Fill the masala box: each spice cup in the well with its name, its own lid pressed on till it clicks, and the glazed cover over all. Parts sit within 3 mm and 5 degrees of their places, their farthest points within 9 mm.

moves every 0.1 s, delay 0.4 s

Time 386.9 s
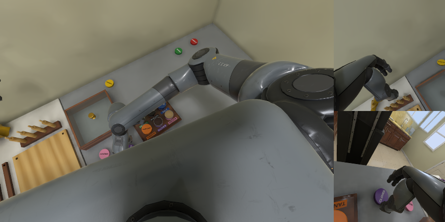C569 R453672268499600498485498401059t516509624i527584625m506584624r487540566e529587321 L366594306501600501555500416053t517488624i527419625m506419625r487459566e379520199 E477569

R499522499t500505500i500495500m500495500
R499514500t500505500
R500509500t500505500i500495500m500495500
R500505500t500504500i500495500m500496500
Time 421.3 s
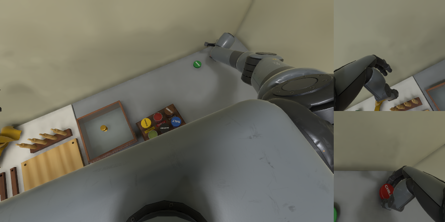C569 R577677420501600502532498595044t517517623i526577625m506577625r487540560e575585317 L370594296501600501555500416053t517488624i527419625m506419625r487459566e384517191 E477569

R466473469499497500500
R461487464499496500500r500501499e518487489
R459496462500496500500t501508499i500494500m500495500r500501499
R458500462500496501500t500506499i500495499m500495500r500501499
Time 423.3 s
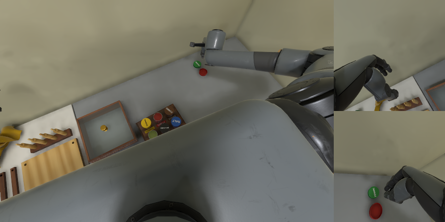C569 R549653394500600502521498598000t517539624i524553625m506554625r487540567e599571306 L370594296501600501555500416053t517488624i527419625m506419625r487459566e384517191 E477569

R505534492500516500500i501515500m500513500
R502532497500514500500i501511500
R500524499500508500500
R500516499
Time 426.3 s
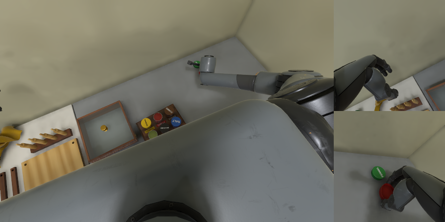C569 R555681387500600502545498589045t517516624i526577625m506577624r487540564e591587302 L370594296501600501555500416044t517484624i526423625m506424625r487459566e384517191 E477569

R500467500 L510500502499497497500t500495500i500505500m500504500
R501458501r500501497 L519500504499493494500t500499500i500501500m500501500
R501456501498499504500e520469501 L527499506498489491500t500496499i500503499m500503499r500500499
R501457500497497509500e521464500 L531500507497486489500t500498500i500501500m500501500
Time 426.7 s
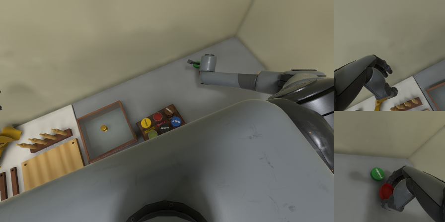C569 R555677386501600502545498589045t517515624i526577624m506576625r487540561e594584302 L370594296501600501555500416039t517481624i526426625m506427625r487460567e384517191 E477569

R500459500496496513500e521462496 L532500507497485489500t500497500i500502500m500502500
R498464498494494516500r500501499e518462495 L530500506497485489500t500494499i500503500m500503499r500500498
R494469495494494517500e515464494 L527500506497486488500t500501500i500501500m500499500r500500501
R489472493495494518500e511467495 L526500506498486488500t500501500i500499500m500499500
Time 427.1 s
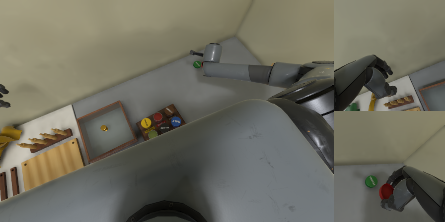C569 R555659387496600501544501590045t517515624i526577624m506576625r487541557e602572302 L379594298511599499565492424031t517477623i526429624m506430624r487459567e381518196 E477569

R486477490495494518500 L524501505498486488500
R485481489494493517500 L524501505497485488500
R484486488494493517500 L523501505497485488500
R482489489495494518500 L523501505497486488500
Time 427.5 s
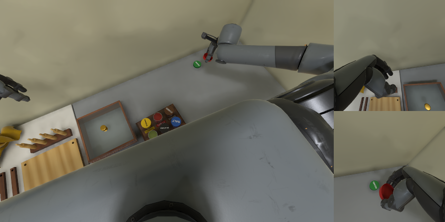C569 R552644384474596492534517592045t517515624i526577624m506576625r487542556e609556299 L393593301529596499577476441027t517474623i525431624m506431624r487460566e378520202 E477569

R482492488494494518500 L523501504497486488500
R482492487494494517500 L522501504497485488500
R482492488494494517500 L522501503497485488500
R482492487494494517500 L522501503498486488500
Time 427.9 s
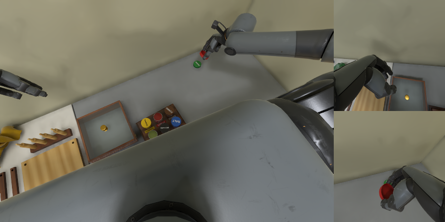C569 R545636379451585481519532593045t517515624i526577624m506576625r487542556e611547298 L404594303545589504583460461029t517476623i526430625m506430624r487459567e375522209 E477569

R482492487494493518500 L522501504498486488500
R482493488494493518500 L523501504497486488500
R482493488494494518500 L523501504497486488500
R482492487495494518500 L523501503497486488500
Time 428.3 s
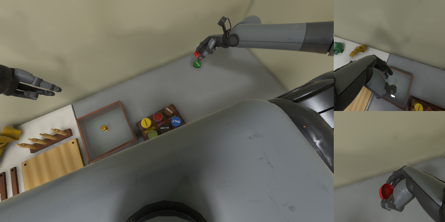C569 R537632374435570471503541591045t517515624i526577624m506576625r487542556e610546298 L413594305557582510581446479029t517476623i526430625m506430624r487459567e374523212 E477569

R482492487495493518500 L522501503497485489500
R481493487494493517500 L523501503497485489500e499501510
R480493487494494517500 L524501503498486488500
R480493487495494517500 L525501504498486488500
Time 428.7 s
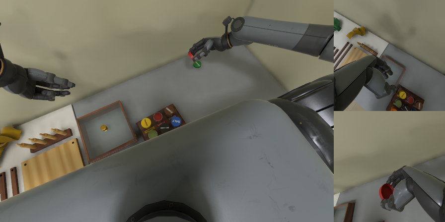C569 R529628369423549459483547587045t517515624i526577624m506576625r487542556e610555297 L423594306567571520573431498029t517476623i526430625m506430624r487459567e373525217 E477569

R480493487495494517500 L525502503497485488500
R479492487495494517500 L525501504497485488500
R477491485494494518500 L526501504498486488500
R476491484494494518500e481532495 L528502504498486488500
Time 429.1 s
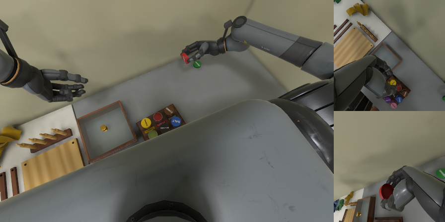C569 R519624362418521447461546580045t517515624i526577624m506576625r487542556e607571294 L435594309573558535556419518029t517476623i526430625m506430624r487459567e373527221 E477569

R475491484495493517500e478534493 L529503506497485488500
R473490483495494517500e475534492 L530503508497486488500
R470489481494494517500e475530492 L532505512497486488500
R468488479495494515500e475527491 L533508516498486489500
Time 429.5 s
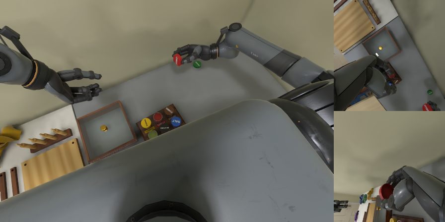C569 R510619356421495439442539572045t517515624i526577624m506576625r487542556e600584293 L446594311573547549535412532029t517476623i526430625m506430624r487459567e372530226 E477569

R468486479497496509500e482521489 L532510520499490493500
R471486481 L529510521499495496500
R478489485 L522508518
R485492489 L515506513
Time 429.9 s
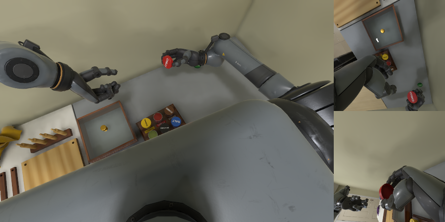C569 R498614348431470434427528563045t517515624i526577624m506576625r487542556e589598289 L460596316568537563511410542029t517476623i526430625m506430624r487459567e373535238 E477569

R492496493 L507503506
L502501501
hold
hold
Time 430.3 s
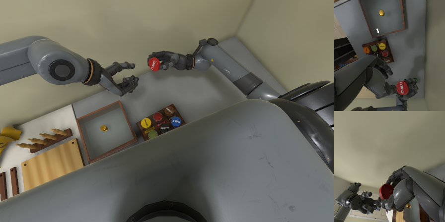C569 R487608340435466432424525561045t517515624i526577624m506576625r487542556e587601286 L471600324566534567503410544029t517476623i526430625m506430624r487459567e377539251 E477569

L504502504
L508504507e504500511
L510505509e506499514
L509506509e506502513
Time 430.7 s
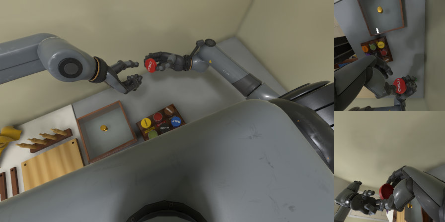C569 R485608339434466433425525561045t517515624i526577624m506576625r487542556e588601286 L472600325566534567503410543029t517476623i526430625m506430624r487459567e377539252 E477569

R500500500 L508505507
L506503505
L504502504
L503502503
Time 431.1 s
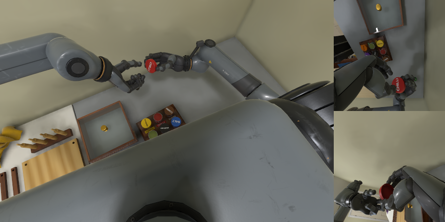C569 R485608339434466433425525561045t517515624i526577624m506576625r487542556e587601286 L476603328566535567503410543029t517476623i526430625m506430624r487459567e379541258 E477569

L503502503
L503502503
L502501502
L501500501
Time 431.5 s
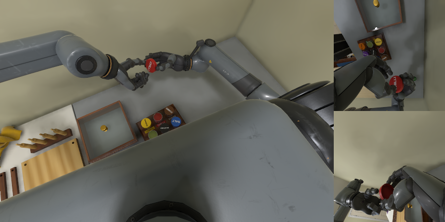C569 R485608339434466433425525561045t517515624i526577624m506576625r487542556e587601286 L478604330566535567503410544029t517476623i526430625m506430624r487459567e381542261 E477569

hold
hold
hold
L502501501
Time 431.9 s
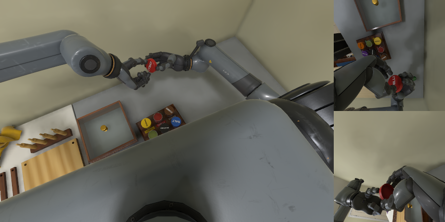C569 R485608339434466433425525561045t517515624i526577624m506576625r487542556e587601286 L479604331566535567503410543029t517476623i526430625m506430624r487459567e382542262 E477569

L503502503
L504502503
L504502503
L503502504
L503501504
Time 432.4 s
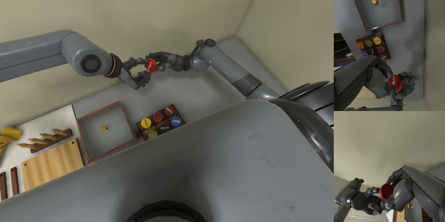C569 R485608339434466433425525561045t517515624i526577624m506576625r487542556e587601286 L480605332566534567503410543029t517476623i526430625m506430624r487459567e382542263 E477569

L503501503
L499499499t500501500
L499499498m500499501
hold
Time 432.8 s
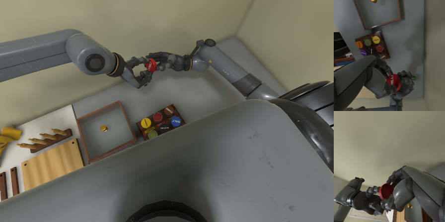C569 R485608339434466433425525561045t517515624i526577624m506576625r487542556e587601286 L481606333566535567503410544029t517476623i526429625m506430624r487459567e383543264 E477569

hold
R500500500
hold
Lt500504500i500496500m500495500
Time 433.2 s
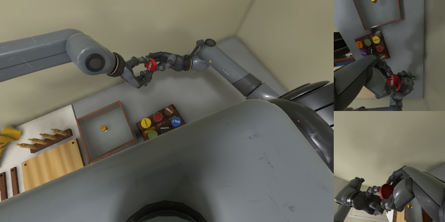C569 R485608339434466433425525561045t517515624i526577624m506576625r487542556e587601286 L481606333566535567503410543030t517476623i526429625m506430624r487459567e384543265 E477569

L499499499t500510500i501490500m500488500
L498499498t500514500i501486500m500481499
Lm500483499
Lt500507500m500494500
Lm500501500
Lm500504500
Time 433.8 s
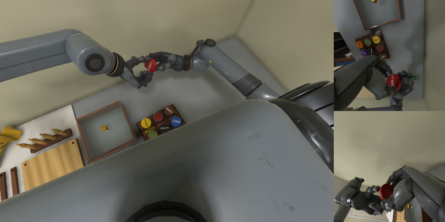C569 R485608339434466433425525561045t517515624i526577624m506576625r487542556e587601286 L481605333566535567503410543048t517485623i526421625m506419625r487459567e383543264 E477569

Lm500503500
hold
hold
hold
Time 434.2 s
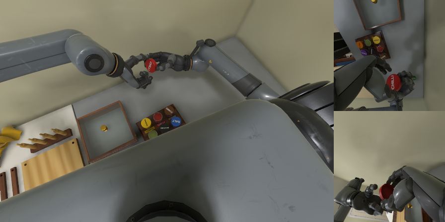C569 R485608339434466433425525561045t517515624i526577624m506576625r487542556e587601286 L481605333566535567503410543060t517492623i527415625m506415624r487459567e383543264 E477569

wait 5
L501500500
L502500501
hold
L502500501
L504502503
L506503505t500497500i500503500m500503500
L506503506t500494500i500505500m500505500
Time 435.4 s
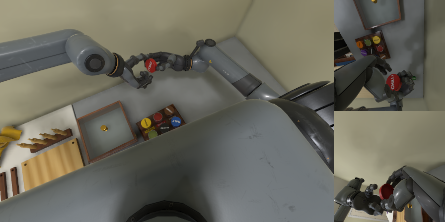C569 R485608339434466433425525561045t517515624i526577624m506576625r487542556e587601286 L481605333566535567503410543060t517492623i527415625m506415624r487459567e383543264 E477569

L504502504
Lt500495500i500505500m500505500
Lt500496500i500505500m500505500
L499499500t500496500i500505500m500505500
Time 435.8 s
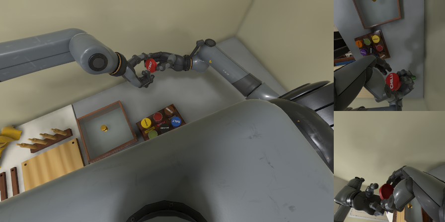C569 R485608339434466433425525561045t517515624i526577624m506576625r487542556e587601286 L483606335566534567503410543058t517491623i527416625m506416624r487459567e385544267 E477569

Lt500501500i500500501m500505500
Lt501494500i500503500m500502500r500500499
Lt502480497i499510499m500508498r500500497
Lt503466491i499517496m500514495
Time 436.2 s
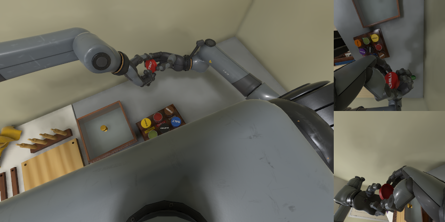C569 R485608339434466433425525561045t517515624i526577624m506576625r487542556e587601286 L484607335566535567503410543047t517486623i526422625m506423624r487459567e386544267 E477569

L500500500t503464490i499519496m500517495r500500497
Lt504464489i498521495m500519494r500500497
Lr500500497
Rt501510499i500495500m500494499r500501500 Lr500500497
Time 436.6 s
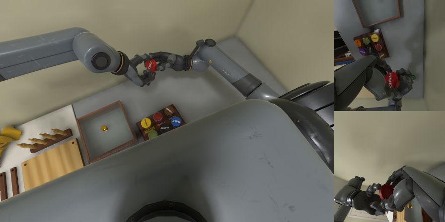C569 R485608339434466433425525561045t517515624i526577624m506576625r487542556e587601286 L484606335566535567503410543044t517484624i526423625m506424625r487459565e385544267 E477569

Rt500503500i500498500m500498500r500501500 Lr500500497
R501500501t500499500i500501500m500501500r500499500
Rt500499500i500501500m500501500r500499500 Lt505464489r500499497
Rt500498500i500502500m500502500
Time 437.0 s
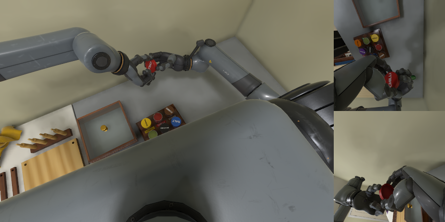C569 R485608339434466433425525561045t517515624i526577625m506576625r486543556e587601286 L484607335566535567503410543042t516483623i526423625m506424624r487459561e386544267 E477569

Rt500498500i500502500m500502500 Lt505467491i498519496m500517495r500499498
Rt500494500i501505500m500507500r500500502 Lt504474494i499515497m500513496r500499498
Ri501506500m500507500r500499505 Lr500499499
Rr500499507
R501501500r500498506 Lm500513497
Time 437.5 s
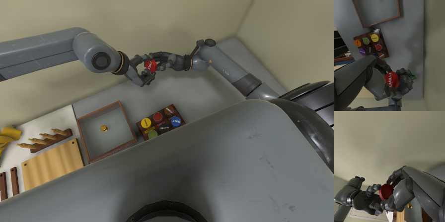C569 R486608340434466433425525561050t516513624i527579625m506579625r487542556e587601286 L484607335566535567503410543043t516483624i526423625m506425624r487458557e386544267 E477569

R502501502r500499505
R506503506i500501500
R510505510r500500502
R516508516
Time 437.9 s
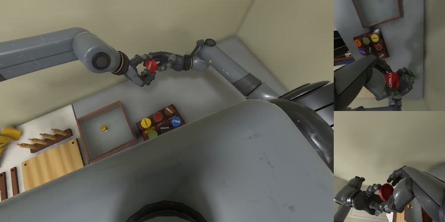C569 R486608340434466433425525561061t516508624i527585625m506586625r487540563e587601286 L484607335566535567503410543043t517483624i526423625m506425624r486457556e386544267 E477569

R521511521
R524513525
R524513525
R520511521
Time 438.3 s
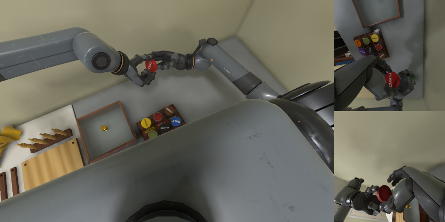C569 R490610344434466433425525561062t516508624i527586625m506586625r487540566e587600288 L484607335566534567503410543043t517483624i526423625m506425625r486457556e386544267 E477569

R515508516
R508504508
hold
R500500499
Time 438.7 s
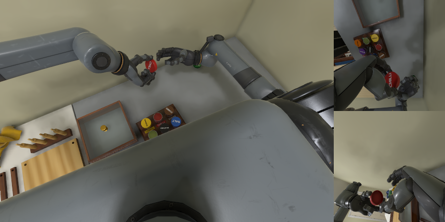C569 R500616354434466433425525561062t516508624i527586625m506586625r487540566e583600293 L484607335566535567503410543043t517483624i526423625m506425625r486457556e385544267 E477569

hold
R501501501 L500501499500501501500
R507503506503501496500t501504500i500498500m500498499 L501506495500504504500
R513506512506501492500t501501500m500499500 L501512491500508509500
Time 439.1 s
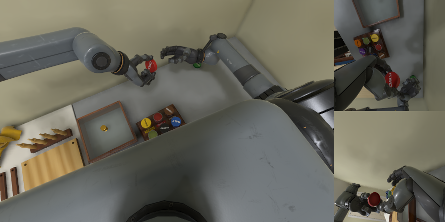C569 R502617357434466433425525561062t516508624i527586625m506586625r487540566e582600295 L484607335566535567503410543043t517483624i526423625m506425625r486457556e386544267 E477569

R517508516509502488500t501504500i500498500m500498500 L502515489499511512500
R518509518510502486500t500499500m500500501e512484511 L502515489499513513500t502472493i499516497m500514496
R518508517511502485500m500500499 L502514490499513513500t502470492i499517496m500515495
R516507516511502484500m500501500 L502512491499513513500t503469491i499518496
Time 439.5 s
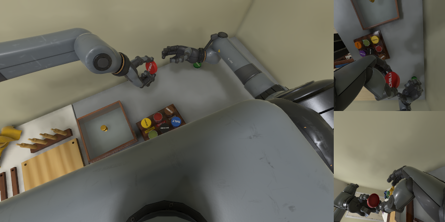C569 R505618359432473432427527563059t517510624i527585625m506585624r487540566e584598297 L484609333567539563512410543043t517483624i526423625m506425625r486457556e387544269 E477569

R514506514511502484500 L501512491499512514500t504467491i499519496m500516495
R514506513511502485500 L502512491499512514500t504465490m500517495
R514506513511502485500 L502511491499513513500
R514506513511503485500m500499500 L502510492499513513500t505463489i498520496m500518494
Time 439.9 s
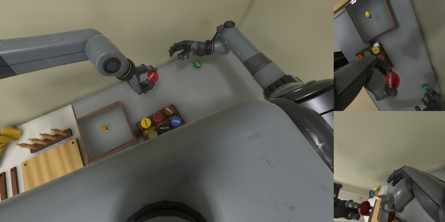C569 R513623367427500432435532570059t517509624i527584625m506584624r487540566e588591300 L484616328569553549537416539043t516483623i526423625m506425624r486457556e391542273 E477569

R513506512511503485500 L502511492499513514500
R512506512511502485500 L503511492500513514500
R512505512511502485500 L503510492500512513500t504470492i499516496m500514495
R512505512512502485500 L503510492499512513500t504474494i499514497m500512496
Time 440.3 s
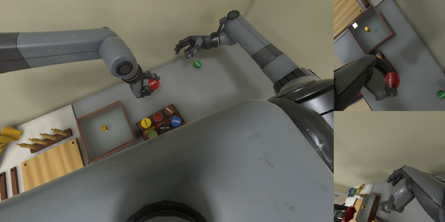C569 R519627373428528437445533577059t517509624i527584625m506585625r487540566e593585302 L485621324565567535560426530043t516483624i526423625m506425624r486457556e397539280 E477569

R511506511512502485500 L502511492499513514500
R511506511511503485500e509484502 L502510492499513514500
R511506511511503485500 L503510491499513513500
R511506511511502485500 L504511492500513513500t502473494
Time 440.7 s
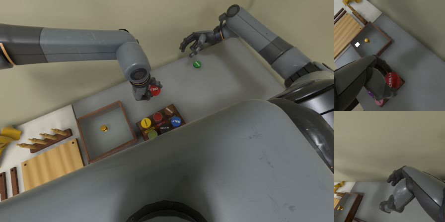C569 R524630378434550444454531583059t517509624i527584625m506584625r487540566e596581302 L486626321558578525576438519043t516483624i526424625m506425624r486457556e403538284 E477569

R511506511511502484500 L503512491500512513500
R512506512511502484500 L503511491499512513500
R512507512511503485500 L503512492499513514500
R512508512511503485500 L503514492500513514500
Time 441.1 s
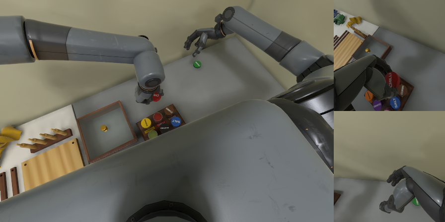C569 R530634384448575459464525590059t517509624i527584625m506584625r487540566e601574302 L486632316542590512591457500043t517484624i526423625m506425624r486457556e416536291 E477569

R513508512511502485500 L503515492500512513500
R513509513511502485500 L504516492499513513500t503471493i499515497m500513496
R514511514511502484500 L503518493499513513500t503468492i499517497m500515496
R514513515512502484500 L503520494500512513500t504464490i499519496m500517495
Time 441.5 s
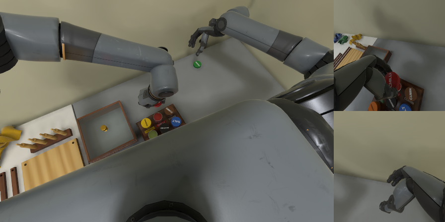C569 R536637390466590474473517595059t517509624i527584625m506584625r487540566e602570303 L487638312524597505596477482043t517484624i526423625m506425624r486457556e428537295 E477569

R514517515511502485500 L502524494500510511500t504463489i498520496
R514523513510502487500 L502527495499508508500e515528498
R512529511507502492500 L500523497e501531497
R508532508 L499519498500501501500e494528496
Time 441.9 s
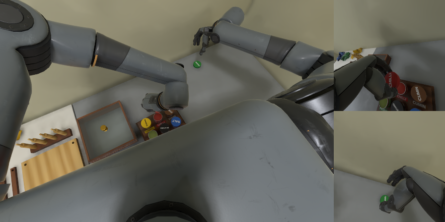C569 R543642396488599490478507597059t517509624i527584625m506584625r487540566e601573303 L487646309506600501593495464043t516483624i526423625m506425624r486457556e442541297 E477569

R503528505500500499500 L499514500e495519497
R501519502 L499511500e497514497
R501510499 L500508499t504466490i499518496m500516495e496512497
L500505499t503474494i499515497m500512496e496509498
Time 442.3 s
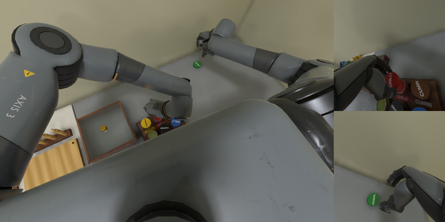C569 R548654402500600500481500598059t517509624i527584625m506584625r487540566e596580303 L488656308498600500590502457043t516483624i526423625m506425624r486457556e444553296 E477569

R500500499 L500503499e496508498
L500502500e496507498
Le497506498
hold
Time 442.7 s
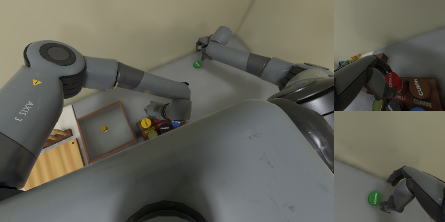C569 R548660402500600500481500598059t517509624i527584625m506584625r487540566e594583303 L488660308498600500590502457043t516483624i526423625m506425624r486457556e443558294 E477569

hold
hold
L499506498
L498512498e498511497
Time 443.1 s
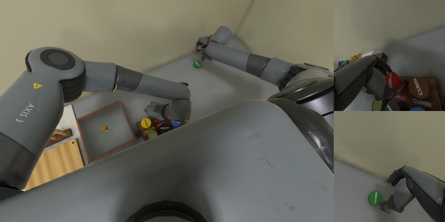C569 R548660402500600500481500598059t517509624i527584625m506584625r487540566e594583303 L488660308498600501590502457043t516483624i526423625m506425624r486457556e442561294 E477569

R500500500 L498514498e497516495
L499512499e497514495
L499510500e498512495
L500509500e497512495
L500507500e498511496
